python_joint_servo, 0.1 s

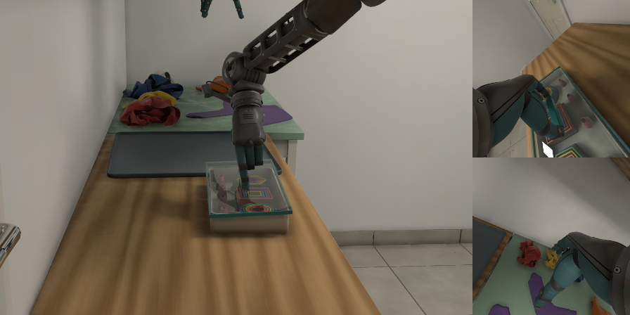R joints 47 86 -62 137 -135 61 -118, 432 -299 349, 1 1 -100, 100 0 1, 96, tips 15 -12 123, 21 106 124, 4 106 125, -13 107 122. L joints -16 67 -33 111 26 -89 146, 239 474 70, -6 -4 -100, 22 -97 3, 44, tips 16 -6 125, 16 -85 126, 6 -45 62, -11 -43 56. Torso joints 546. Base. Camera 71 1656 447, 15 -95 -27, -99 -16 2
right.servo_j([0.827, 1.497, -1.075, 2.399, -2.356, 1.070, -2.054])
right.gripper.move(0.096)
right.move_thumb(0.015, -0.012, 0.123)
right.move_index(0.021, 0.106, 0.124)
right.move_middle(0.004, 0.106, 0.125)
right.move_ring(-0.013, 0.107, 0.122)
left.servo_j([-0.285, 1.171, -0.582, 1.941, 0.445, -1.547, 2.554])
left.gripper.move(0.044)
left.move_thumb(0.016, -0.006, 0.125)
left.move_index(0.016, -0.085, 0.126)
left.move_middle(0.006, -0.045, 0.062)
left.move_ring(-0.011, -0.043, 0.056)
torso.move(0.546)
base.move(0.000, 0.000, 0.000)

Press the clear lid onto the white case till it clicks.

left.servo_j([-0.291, 1.167, -0.586, 1.950, 0.432, -1.554, 2.568])
left.gripper.move(0.028)
left.move_thumb(0.017, -0.037, 0.121)
left.move_index(0.017, -0.057, 0.121)
left.move_middle(0.007, -0.045, 0.063)
left.move_ring(-0.010, -0.043, 0.056)
